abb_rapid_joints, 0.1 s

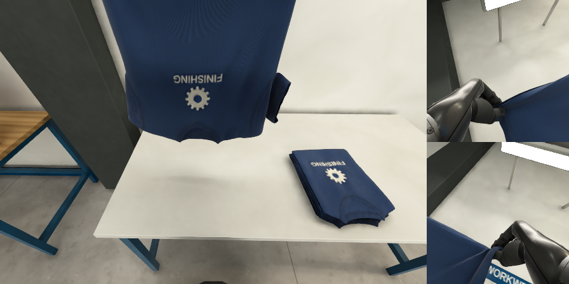R joints 119 35 -56 72 -119 50 -147, 577 -182 871, 82 37 -43, 45 4 89, 0, tips 16 38 125, 21 50 126, 5 49 125, -12 47 122, -28 49 109. L joints 110 32 -32 66 59 -58 14, 580 246 872, 82 -38 -43, -45 5 -89, 0, tips 15 -38 125, 20 -51 126, 4 -49 126, -13 -47 121, -28 -48 110. Torso joints 389. Base. Head 0 43. Camera 76 0 686, 73 0 -69, 0 -100 0
T_ROB_R: MoveAbsJ [119.0,35.2,-56.5,71.6,-119.1,49.5,-147.2], vmax, fine, tool0;
T_ROB_R: g_MoveTo 0.0;
T_ROB_R: Set_thumb [15.7,38.0,125.0];
T_ROB_R: Set_index [21.2,50.3,125.6];
T_ROB_R: Set_middle [4.8,49.2,125.3];
T_ROB_R: Set_ring [-12.3,46.5,121.9];
T_ROB_R: Set_little [-28.0,49.0,109.4];
T_ROB_L: MoveAbsJ [109.8,31.9,-32.1,66.4,58.7,-58.5,13.8], vmax, fine, tool0;
T_ROB_L: g_MoveTo 0.0;
T_ROB_L: Set_thumb [15.5,-38.0,125.3];
T_ROB_L: Set_index [20.2,-50.9,125.8];
T_ROB_L: Set_middle [4.3,-48.6,125.6];
T_ROB_L: Set_ring [-12.6,-47.0,121.1];
T_ROB_L: Set_little [-27.9,-48.5,109.5];
Set_torso [388.7];
Set_base [0.0,0.0,0.0];
Set_head [-0.1,43.1];

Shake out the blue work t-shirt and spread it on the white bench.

T_ROB_R: MoveAbsJ [119.0,35.1,-56.5,71.4,-119.0,49.4,-147.4], vmax, fine, tool0;
T_ROB_R: Set_thumb [18.9,70.4,109.5];
T_ROB_R: Set_index [19.1,31.1,116.8];
T_ROB_R: Set_middle [5.0,40.7,120.7];
T_ROB_R: Set_ring [-12.3,47.3,121.9];
T_ROB_R: Set_little [-27.6,49.4,109.4];
T_ROB_L: MoveAbsJ [109.8,31.8,-32.1,66.1,58.7,-58.3,13.6], vmax, fine, tool0;
T_ROB_L: Set_thumb [18.8,-71.1,109.1];
T_ROB_L: Set_index [19.3,-31.3,116.9];
T_ROB_L: Set_middle [5.1,-40.1,120.7];
Set_base [2.4,0.1,0.0];
